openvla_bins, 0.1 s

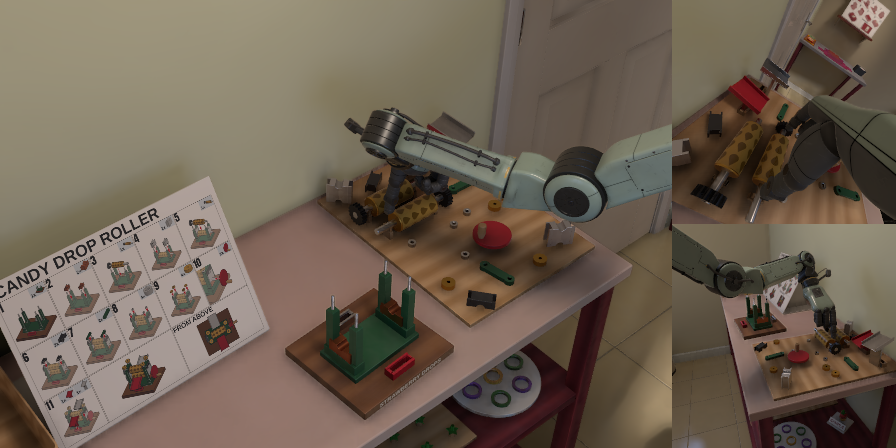R 152 -59 2009, -7 69 72, 79 -41 47, 71, tips 19 -5 149, 19 117 150, 8 52 89, -14 48 80. Base. Camera 1358, 0 -75 -66

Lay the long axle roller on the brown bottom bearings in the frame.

128 130 130 128 126 128 157 128 128 128 128 128 128 128 128 128 128 128 128 128 128 128
